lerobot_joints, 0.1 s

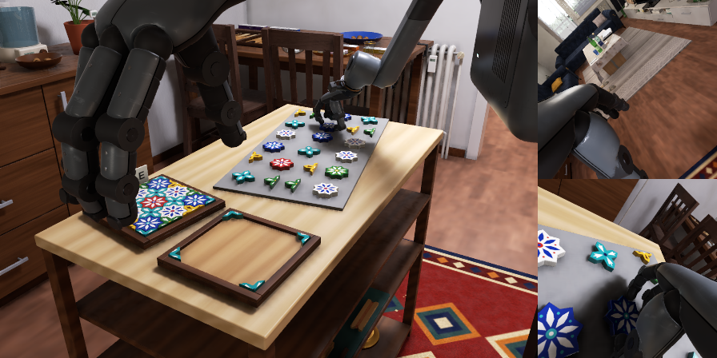R joints 32 103 -99 94 2 -21 143, 373 -648 794, 1 0 -100, 61 -79 0, 29, tips 17 15 108, 27 78 109, 6 43 75, -13 40 67. L joints 66 124 -55 119 -98 84 -102, 428 443 1162, 0 1 -100, -49 -87 0, 96, tips 17 13 122, 29 -106 123, 6 -107 125, -18 -107 121. Torso joints 682. Base. Camera 315 716 1285, 16 -89 -44, -99 -17 -1
{"right_j1.pos": 32.1, "right_j2.pos": 102.6, "right_j3.pos": -99.2, "right_j4.pos": 94.0, "right_j5.pos": 1.6, "right_j6.pos": -21.1, "right_j7.pos": 142.7, "right_grip.pos": 30, "right_thumb_x.pos": 17.3, "right_thumb_y.pos": 14.8, "right_thumb_z.pos": 107.8, "right_index_x.pos": 26.8, "right_index_y.pos": 77.6, "right_index_z.pos": 108.9, "right_middle_x.pos": 5.6, "right_middle_y.pos": 43.5, "right_middle_z.pos": 75.2, "right_ring_x.pos": -13.1, "right_ring_y.pos": 40.3, "right_ring_z.pos": 67.1, "left_j1.pos": 65.9, "left_j2.pos": 123.8, "left_j3.pos": -54.7, "left_j4.pos": 118.9, "left_j5.pos": -98.0, "left_j6.pos": 84.3, "left_j7.pos": -102.1, "left_grip.pos": 100, "left_thumb_x.pos": 16.9, "left_thumb_y.pos": 12.6, "left_thumb_z.pos": 122.0, "left_index_x.pos": 29.1, "left_index_y.pos": -106.0, "left_index_z.pos": 123.5, "left_middle_x.pos": 5.6, "left_middle_y.pos": -106.9, "left_middle_z.pos": 124.6, "left_ring_x.pos": -18.0, "left_ring_y.pos": -107.0, "left_ring_z.pos": 121.0, "t1.pos": 681.9, "forward.pos": 0.0, "left.pos": 0.0, "turn_left.pos": 0.0}

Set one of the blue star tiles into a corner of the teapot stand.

{"right_j1.pos": 32.1, "right_j2.pos": 102.5, "right_j3.pos": -99.2, "right_j4.pos": 93.9, "right_j5.pos": 1.7, "right_j6.pos": -21.1, "right_j7.pos": 142.6, "right_grip.pos": 23, "right_thumb_x.pos": 17.3, "right_thumb_y.pos": 19.8, "right_thumb_z.pos": 107.8, "right_index_x.pos": 26.8, "right_index_y.pos": 72.5, "right_index_z.pos": 108.9, "right_middle_x.pos": 5.6, "right_middle_y.pos": 43.5, "right_middle_z.pos": 75.4, "right_ring_x.pos": -13.1, "right_ring_y.pos": 41.0, "right_ring_z.pos": 66.6, "left_j1.pos": 65.9, "left_j2.pos": 123.8, "left_j3.pos": -54.7, "left_j4.pos": 118.9, "left_j5.pos": -98.0, "left_j6.pos": 84.3, "left_j7.pos": -102.1, "left_grip.pos": 100, "left_thumb_x.pos": 16.8, "left_thumb_y.pos": 12.6, "left_thumb_z.pos": 122.0, "left_index_x.pos": 29.1, "left_index_y.pos": -106.0, "left_index_z.pos": 123.5, "left_middle_x.pos": 5.6, "left_middle_y.pos": -106.9, "left_middle_z.pos": 124.6, "left_ring_x.pos": -18.0, "left_ring_y.pos": -107.0, "left_ring_z.pos": 121.0, "t1.pos": 681.9, "forward.pos": 0.0, "left.pos": 0.0, "turn_left.pos": 0.0}
